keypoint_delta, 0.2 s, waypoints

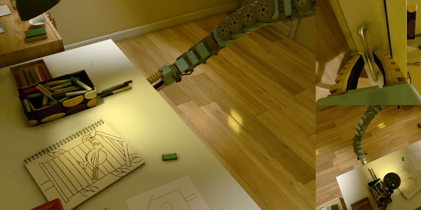R -56 927 1177, -83 33 -45, -29 -94 -15, 24. Camera 947, 0 66 75, 100 1 0

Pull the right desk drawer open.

R500500500493477497507523505
